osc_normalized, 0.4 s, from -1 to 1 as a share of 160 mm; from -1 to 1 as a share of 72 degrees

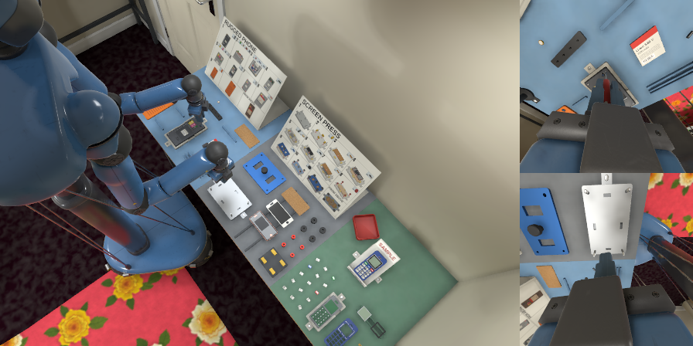R 366 -271 136, 0 0 -100, -99 -15 0, 0. L 464 39 97, 0 0 -100, -75 -66 0, 14. Base. Camera 151 -775 1407, 25 31 -92, 79 -62 0

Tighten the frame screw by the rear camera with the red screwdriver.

[0.000, 0.000, 0.000, 0.000, 0.000, 0.000, 0.99, -0.009, 0.004, 0.000, 0.004, -0.001, -0.501, 0.99, 0.000, 0.000, 0.000]
